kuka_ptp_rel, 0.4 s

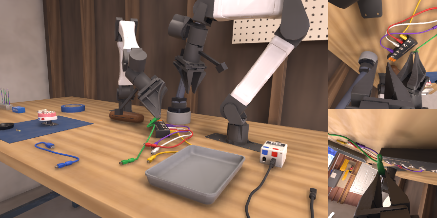R joints 62 2 131 -2 61 -61, 207 90 68, -14 80 -58, -73 -48 -49, 14. L joints 73 -33 121 74 79 -31, 99 143 151, -9 -35 -93, 96 -27 1, 23. Camera 702 633 226, -69 -71 -18, -72 69 2

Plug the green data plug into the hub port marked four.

R: PTP_REL {A1 -0.28, A2 -3.97, A3 13.26, A4 -17.11, A5 -10.55, A6 -15.74}
R: GRIP(4.1)
L: PTP_REL {A1 -3.86, A2 -0.17, A3 0.97, A4 -1.15, A5 -3.53, A6 -9.40}
